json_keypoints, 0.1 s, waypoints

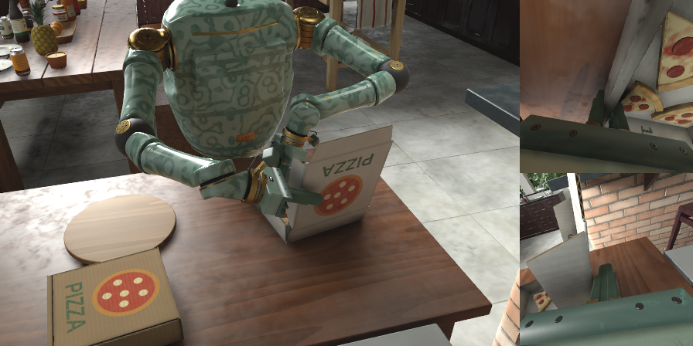R 684 -58 168, 22 91 -36, 97 -24 0, 0. L 385 -7 24, -1 -41 -91, 100 1 -1, 9. Base. Camera 1359 -466 718, -78 33 -53, 41 91 -3
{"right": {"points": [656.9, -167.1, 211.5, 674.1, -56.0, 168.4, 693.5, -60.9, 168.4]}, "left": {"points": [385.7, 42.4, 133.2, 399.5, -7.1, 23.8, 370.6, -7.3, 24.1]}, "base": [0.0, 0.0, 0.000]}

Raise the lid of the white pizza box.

{"right": {"points": [662.2, -166.0, 211.5, 680.4, -55.4, 167.4, 699.8, -60.4, 167.3]}, "left": {"points": [387.3, 42.1, 131.0, 396.8, -7.1, 21.5, 376.8, -7.1, 21.6]}, "base": [-0.2, 0.2, 0.001]}
